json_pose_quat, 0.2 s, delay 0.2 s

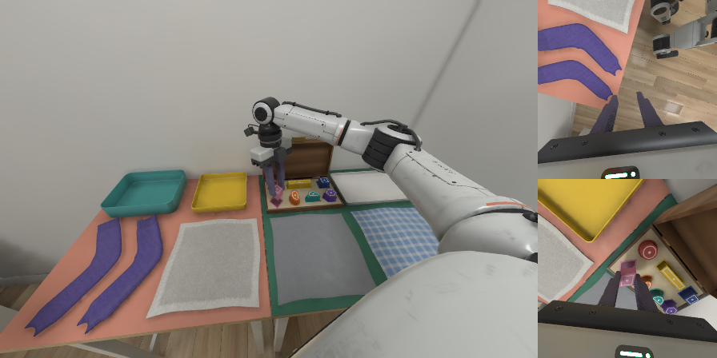R 515 -299 855, -17 -5 -98, 20 -98 1, 31. L 400 300 934, 0 0 -100, -100 0 0, 44. Base. Head -31 39. Camera 143 -44 1272, 66 -40 -64, -51 -86 0
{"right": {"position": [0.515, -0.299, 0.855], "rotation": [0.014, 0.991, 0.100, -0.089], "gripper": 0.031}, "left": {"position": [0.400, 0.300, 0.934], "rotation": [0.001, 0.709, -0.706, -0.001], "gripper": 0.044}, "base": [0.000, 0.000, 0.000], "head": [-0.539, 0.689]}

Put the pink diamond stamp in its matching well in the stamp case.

{"right": {"position": [0.515, -0.298, 0.843], "rotation": [0.013, 0.991, 0.100, -0.087], "gripper": 0.000}}
